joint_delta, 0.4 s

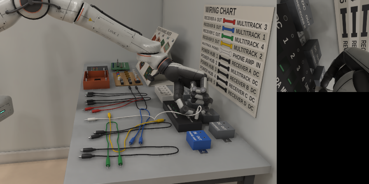R joints -28 58 62 -85 48 29, 866 222 54, 28 -65 -71, 93 37 2, 0, tips 22 54 155, 26 79 157, 9 64 90, -14 61 80, -31 59 73. Torso joints 449. Base. Camera 839 -590 422, -20 92 -34, 98 21 0

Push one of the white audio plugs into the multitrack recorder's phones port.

R500510506490496518500t507530482i507470479m500500499r499501499l501500500 B500500500
